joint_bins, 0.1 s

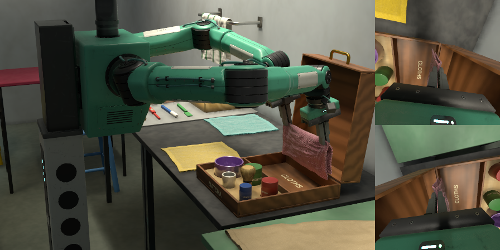R joints 109 65 -114 101 -90 70 -55, 620 -413 180, 25 4 -97, -97 0 -25, 4. L joints 100 -10 -102 68 -90 76 -10, 615 -202 179, 24 -3 -97, 97 1 24, 4. Torso joints 597. Base. Camera -321 -1751 732, 33 89 -30, 94 -35 -1

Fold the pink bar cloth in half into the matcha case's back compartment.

128 128 128 127 128 128 127 3 128 128 128 127 128 128 128 3 128 128 128 128
